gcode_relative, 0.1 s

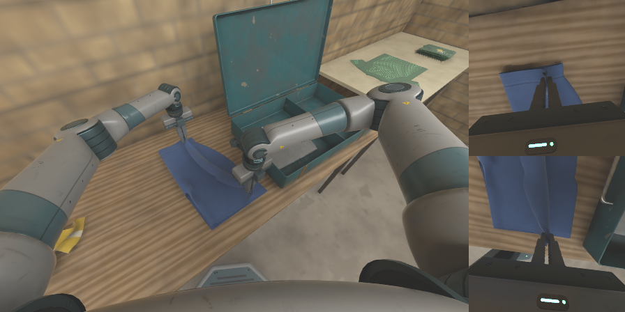R 446 -92 95, 0 0 -100, 50 -87 0, 8. L 769 191 52, 0 0 -100, 50 -87 0, 6. Base. Head -5 52. Camera 132 -7 712, 61 -5 -79, -9 -100 0

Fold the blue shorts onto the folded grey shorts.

T1 G91 G1 X3.7 Y-5.5 Z-10.2 A0.0 B0.0 C0.0 S4.3
T2 G91 G1 X1.5 Y-1.8 Z-3.2 A0.0 B0.0 C0.0 S7.2
